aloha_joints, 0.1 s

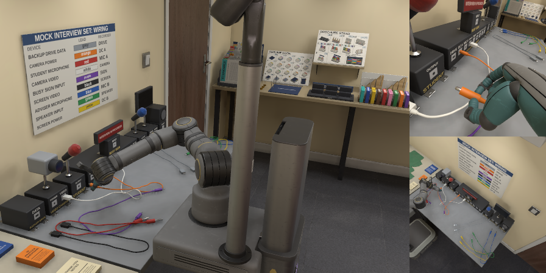R joints 55 83 75 112 46 -93 -17, 545 -74 85, 55 -1 -84, -1 -100 0, 2, tips 15 28 90, 15 47 92, 6 38 52. Torso joints 578. Base. Camera -258 1003 806, 31 -88 -36, -94 -35 4
[0.966, 1.452, 1.311, 1.953, 0.808, -1.629, -0.300, 0.03, 0.015, 0.028, 0.090, 0.015, 0.047, 0.092, 0.006, 0.038, 0.052, 0.578, 0.000, 0.000, 0.000]

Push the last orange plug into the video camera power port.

[0.968, 1.452, 1.311, 1.954, 0.808, -1.627, -0.301, 0.00, 0.016, 0.035, 0.087, 0.017, 0.040, 0.088, 0.006, 0.038, 0.052, 0.578, 0.000, 0.034, -0.001]
